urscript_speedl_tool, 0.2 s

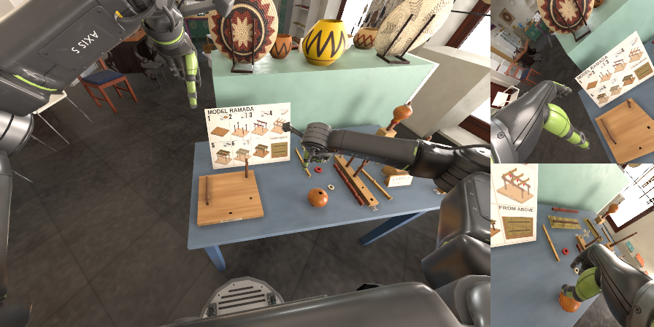R 248 476 430, -2 100 -1, 70 3 72, 24, tips 15 20 125, 15 74 125, 6 43 74, -10 40 66, -21 39 60. L -129 188 416, 0 100 0, 14 0 -99, 96, tips 15 12 123, 21 -106 124, 4 -106 125, -13 -107 122, -28 -104 102. Base. Head -8 48. Camera 1423, 0 74 67, 100 0 0

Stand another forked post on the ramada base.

speedl(in_tool([-0.129, 0.199, -0.004, -0.02, -0.02, 0.54]), a=5) # right
rq_move(192) # right
set_thumb([0.000, 0.000, 0.000]) # right
set_index([0.000, 0.000, 0.000]) # right
set_middle([0.000, 0.000, 0.000]) # right
set_ring([0.000, 0.000, 0.000]) # right
set_little([0.000, 0.000, 0.000]) # right
speedl(in_tool([0.000, 0.000, 0.000, 0.00, 0.00, 0.00]), a=5) # left
rq_move(0) # left
set_thumb([0.000, 0.000, 0.000]) # left
set_index([0.000, 0.000, 0.000]) # left
set_middle([0.000, 0.000, 0.000]) # left
set_ring([0.000, 0.000, 0.000]) # left
set_little([0.000, 0.000, 0.000]) # left
set_base([0.000, 0.000, 0.00])
set_head([0.00, 0.00])
